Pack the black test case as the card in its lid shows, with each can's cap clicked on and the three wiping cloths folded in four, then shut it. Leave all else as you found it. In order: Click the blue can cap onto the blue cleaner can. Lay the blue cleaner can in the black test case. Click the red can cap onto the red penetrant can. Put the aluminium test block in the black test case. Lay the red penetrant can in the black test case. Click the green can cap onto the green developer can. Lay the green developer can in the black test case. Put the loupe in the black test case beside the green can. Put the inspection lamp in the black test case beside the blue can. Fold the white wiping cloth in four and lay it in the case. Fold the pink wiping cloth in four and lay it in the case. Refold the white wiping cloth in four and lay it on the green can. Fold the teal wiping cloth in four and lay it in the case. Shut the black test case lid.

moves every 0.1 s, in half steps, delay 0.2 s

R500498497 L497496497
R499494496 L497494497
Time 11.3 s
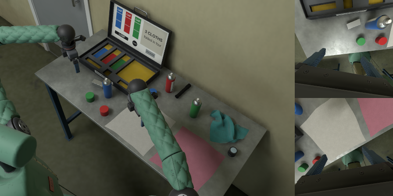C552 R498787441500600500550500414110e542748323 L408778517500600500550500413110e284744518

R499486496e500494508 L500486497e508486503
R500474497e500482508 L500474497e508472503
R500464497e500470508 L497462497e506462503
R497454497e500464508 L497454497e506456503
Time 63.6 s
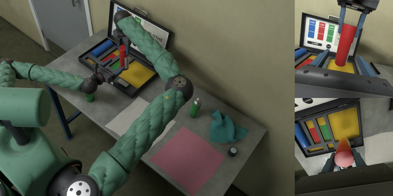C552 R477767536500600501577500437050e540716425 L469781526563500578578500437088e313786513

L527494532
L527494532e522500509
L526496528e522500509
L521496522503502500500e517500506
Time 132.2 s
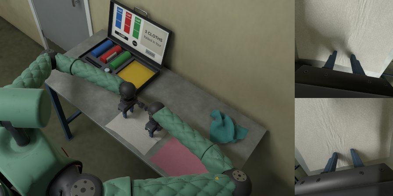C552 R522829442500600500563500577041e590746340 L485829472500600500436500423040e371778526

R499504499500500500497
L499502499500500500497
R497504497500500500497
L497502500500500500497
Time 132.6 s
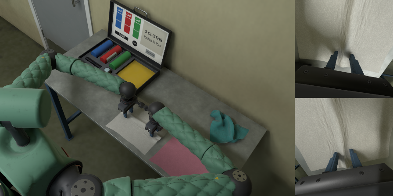C552 R522829442500600500563500577036e590746340 L485829472500600500437500423034e371778526

R499504499500500500497
L497502500500500500497
R499504499500500500497
L499502499500500500497
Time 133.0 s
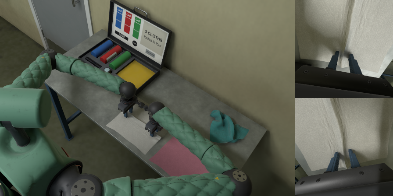C552 R522829442500600500563500577030e590746340 L484829472500600500436500423028e371778526

R497504497499500499497
L497502500500500500497
R499504499500500500497
L497502500500500500497
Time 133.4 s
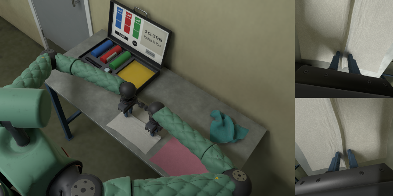C552 R522829442501600500563500578024e590746340 L485829472500600500436500423022e371778526

R497504497500500500497
L499502499500500500497
R499504499500500500497
L497502500500498500497
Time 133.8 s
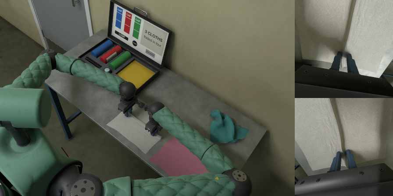C552 R522829442500600500563500578018e590746340 L485829472500600500436500423017e371778526

R499504499500500500497
L499502499500500500497
R497504497500500500497
L497502500500500500497
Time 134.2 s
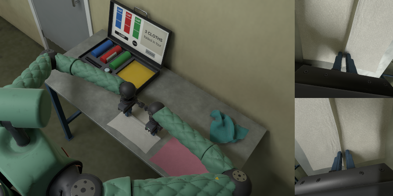C552 R522829442500600500563500578013e590746340 L485829472500600500437500423011e371778526

R499504499500500500497
L497502500500500500497
R499504499499500499497
hold
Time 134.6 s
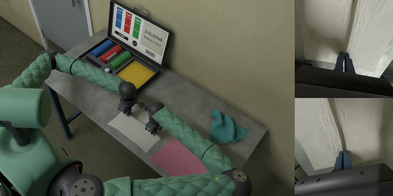C552 R522829442500600500563500578003e590747340 L485829472500600500436500423002e371778526

hold
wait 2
R497504497500500500508
hold
hold
